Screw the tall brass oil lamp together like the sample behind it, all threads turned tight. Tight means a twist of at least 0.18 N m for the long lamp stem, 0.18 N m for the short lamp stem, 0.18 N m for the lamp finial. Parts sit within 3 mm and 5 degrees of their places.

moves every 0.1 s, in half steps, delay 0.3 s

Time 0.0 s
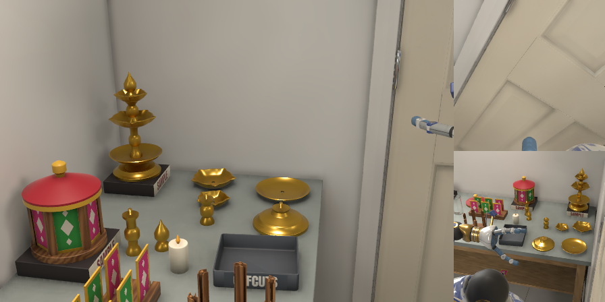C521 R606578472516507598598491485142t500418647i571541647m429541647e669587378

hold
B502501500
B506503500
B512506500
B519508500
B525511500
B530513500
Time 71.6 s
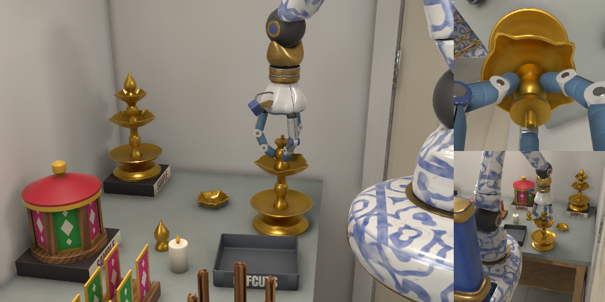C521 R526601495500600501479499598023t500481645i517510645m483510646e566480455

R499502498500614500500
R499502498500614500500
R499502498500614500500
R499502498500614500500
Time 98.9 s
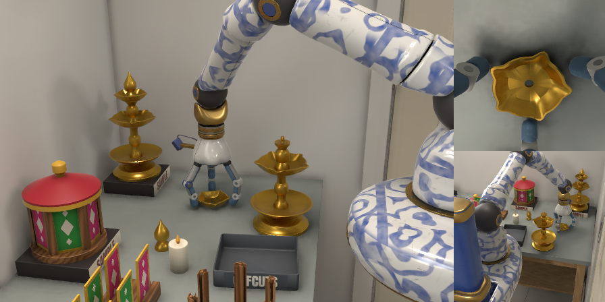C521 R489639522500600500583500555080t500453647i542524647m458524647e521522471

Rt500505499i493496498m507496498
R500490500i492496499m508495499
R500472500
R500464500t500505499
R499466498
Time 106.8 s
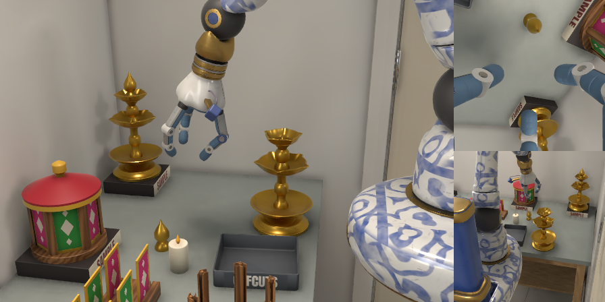C521 R477592476475596508406473521055t500464647i530517647m469517646e557482445

R476584492495482483500
R488576496496486491500
R495558498
R498538501500498500500
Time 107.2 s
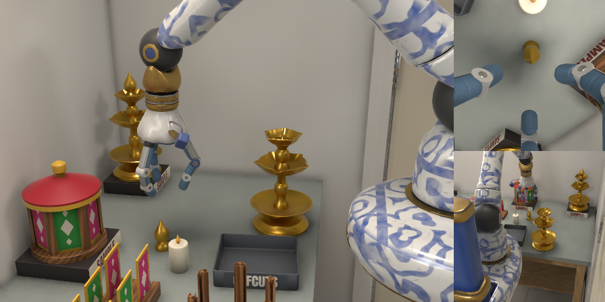C521 R467610472498600501400498502055t500464647i531518647m469518647e533498448

R500518500501498502500
hold
hold
hold
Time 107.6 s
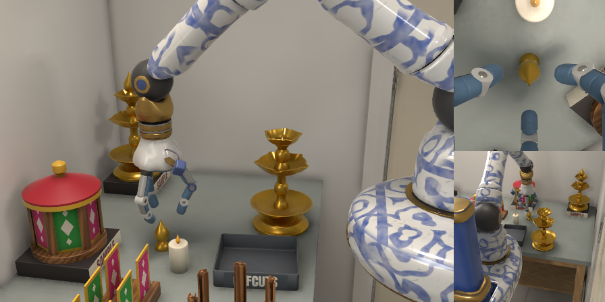C521 R466621471501600499400501497055t500464647i530518647m469518647e525507450

R497512508t500504500i497499500m502499500
R491528516t500506500i496497500m504498500
R492544512i496497500m504498500
R500552504t500502499i498498499
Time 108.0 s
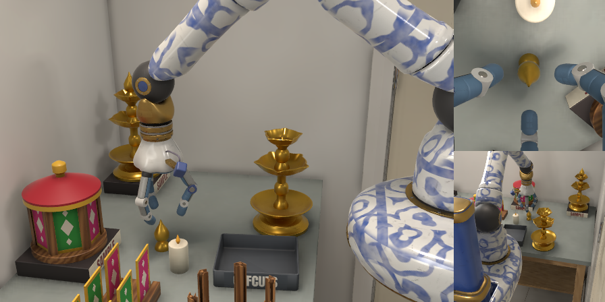C521 R466621471500600500400500497055t500464647i530518647m469518647e525507450

R500544500t500506498i493496498m507496498
R500530500t500501500i499500500m501499500
R500516500
hold
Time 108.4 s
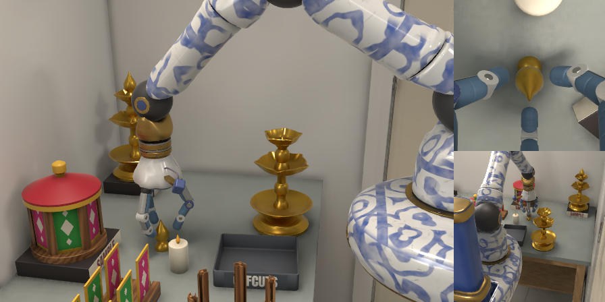C521 R465631473501600499400501497044t500470646i526515646m473516647e521513452

hold
hold
Rt500505500i496498500m504498500
hold
Rt500505500i496498500m504498500
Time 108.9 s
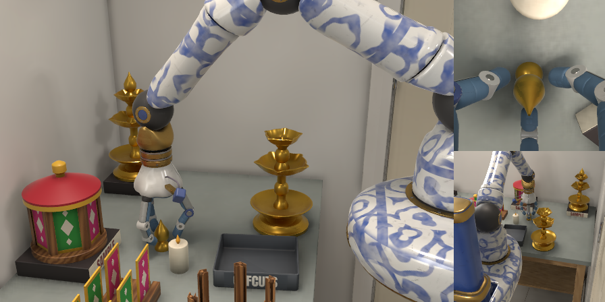C521 R465634473500600499400500497042t500471647i525515646m475515646e520516453

Rt500505500i496498500m504498500
Rt500505500i496498500m504498500
Rt500505500i496498500m504498500
Rt500500499i496498500m504497500
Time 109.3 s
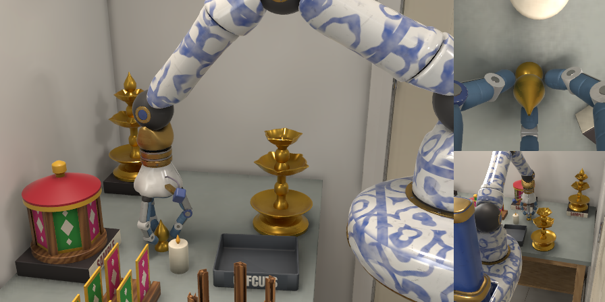C521 R465634473500600499400500497034t500476647i522513646m478513646e520516453

Rt500502499i499499499m501499499
Rt500511495i488493494m512493494
Rt500521490i477487486m523487486
Rt500526486i470483479m530483479
Ri471483479
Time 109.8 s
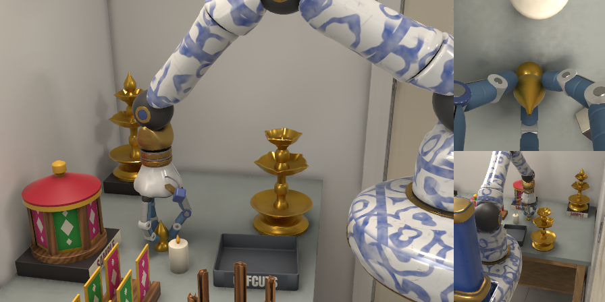C521 R465634473500600499400500497026t500479647i518511646m481511647e520516453

R500492500m529482479
R500480500
R500470500
R500464500
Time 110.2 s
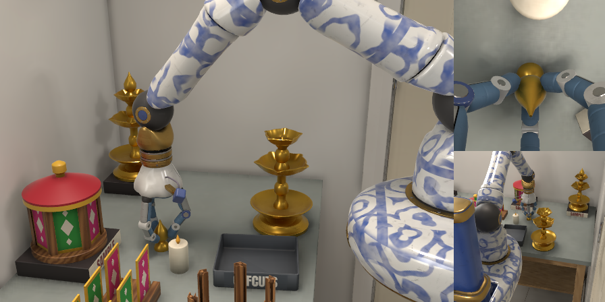C521 R465634473500600499400500497023t500482646i517510646m483511646e520516453

R500468500
R500476500
R500484500
hold
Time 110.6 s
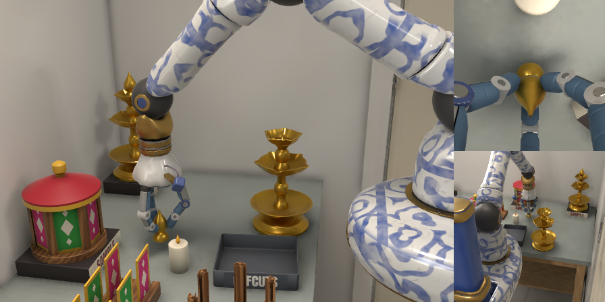C521 R465628473500600499400500497023t500482646i517510646m483511646e522513452

hold
hold
R503476503501492502500
R507452508502480506500
R519436521505468513500
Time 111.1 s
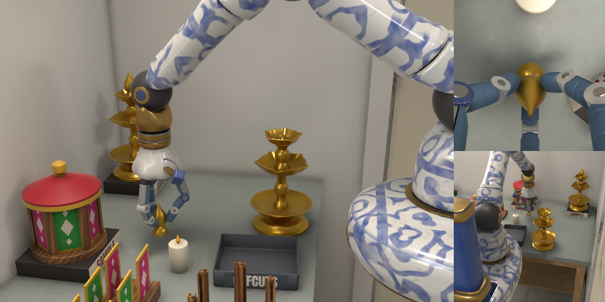C521 R465626473500600499400500497023t500482646i517510646m483511646e523511452

R527428530510458520500
R539426538514452525500
R547432542518450525500
R553438541524448523500
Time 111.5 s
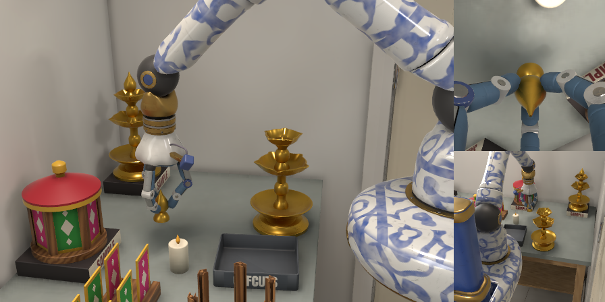C521 R466617476495600501402495482023t500482646i517510646m483511646e529503453

R557442542526446518500
R565444539528444511500
R571446539529444503500
R573448533529442493500
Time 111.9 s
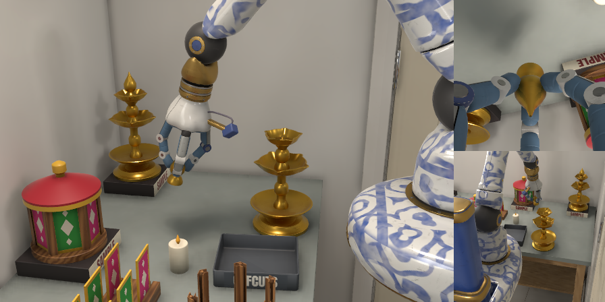C521 R475602485473596509418482445023t500482646i517510646m483511646e549488456

R576452528526440483500
R578456523521440477500
R578458517516442470500
R575462509510442466500
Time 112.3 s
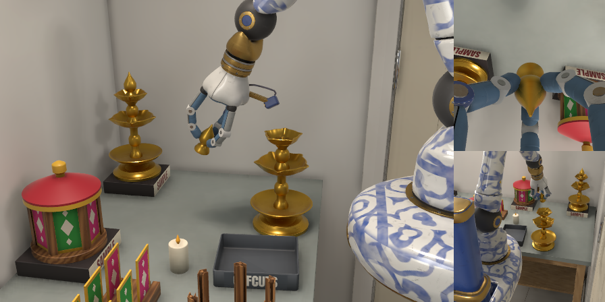C521 R490590493464592516451496413023t500482646i517510646m483511646e568479456

R573468506502442463500
R571472500494440464500
R565480496491440467500
R553492492490442474500
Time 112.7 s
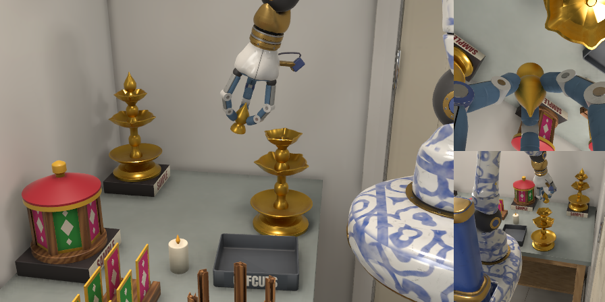C521 R508581497476596514496514401023t500482646i517510646m483511646e580476451

R539504491490450480500
R519520495493470488500
R506528498
R500518500499498498500
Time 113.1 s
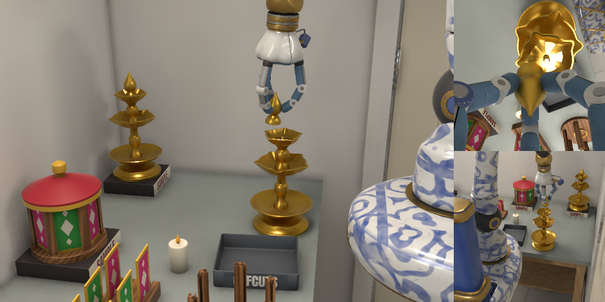C521 R523577496495600503543505410023t500482646i517510646m483511646e582476450

R500506500
hold
hold
R500506500
